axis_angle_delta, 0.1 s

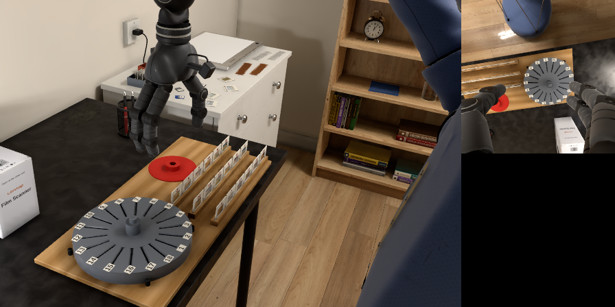R 579 128 280, -1 0 -100, 4 100 0, 120, tips 0 -74 177, 15 68 178, -15 68 178. Camera 64 755 700, 45 -74 -50, -83 -55 7

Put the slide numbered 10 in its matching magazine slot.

position: 1.5 -4.1 -1.9; rotation: 0.00 0.00 1.00 14.7; gripper: 10.2; thumb: 0.0 0.8 0.0; index: 0.0 -1.3 0.0; middle: 0.0 -1.3 0.0
